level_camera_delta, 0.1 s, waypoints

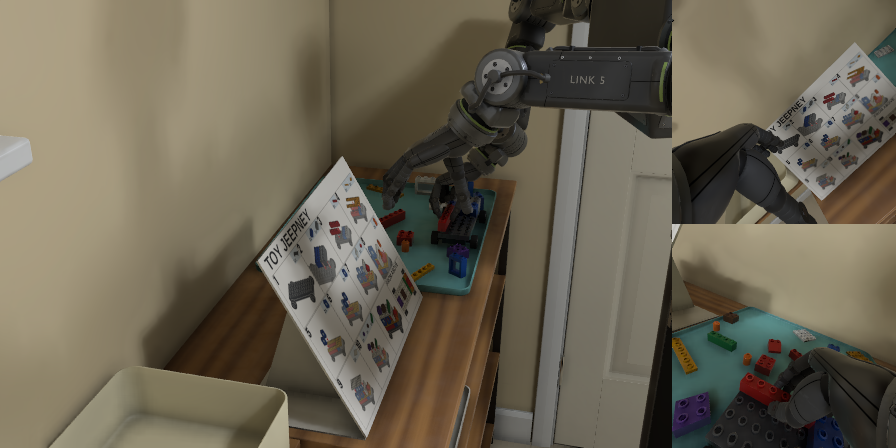R 219 733 1664, -16 92 -37, -96 -5 29, 11, tips 13 26 105, 20 51 105, 6 50 105, -9 36 47, -18 35 43. L 117 451 1064, 0 100 0, 95 0 -32, 81, tips 13 10 103, 18 -89 104, 3 -90 105, -11 -90 102, -24 -88 86. Base. Camera 1570, 0 41 91, 100 1 0

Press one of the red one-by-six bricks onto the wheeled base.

R500502500500500500489t500510497i499496499m499494497r501498501l500500500 L499500500 B500500500
